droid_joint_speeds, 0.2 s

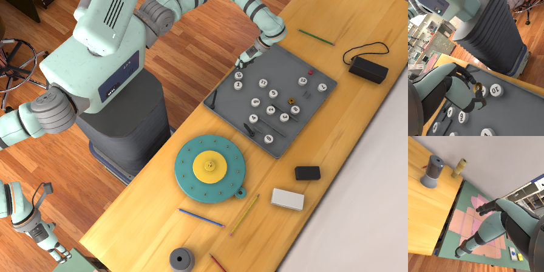R joints 126 141 -96 131 -121 88 -169, 361 -481 263, 1 0 -100, 94 -34 1, 81, tips 13 -10 103, 18 89 104, 3 90 105. L joints 17 87 -7 99 157 -111 -62, 378 409 87, 0 1 -100, 38 92 1, 9, tips 14 -26 90, 14 -57 91, 5 -38 55. Torso joints 158. Base. Camera 718 -310 1198, -23 31 -92, 79 61 1

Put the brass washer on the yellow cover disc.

[0.00, 0.01, 0.00, 0.00, 0.00, 0.00, -0.01, 0.00, 0.000, 0.000, 0.000, 0.000, 0.000, 0.000, 0.000, 0.000, 0.000, 0.73, -0.36, -0.45, 0.49, -0.55, 0.53, 0.85, 1.00, 0.005, -0.010, -0.005, 0.005, 0.010, -0.001, 0.000, 0.000, -0.010, 0.000, 0.000, 0.000, 0.00]
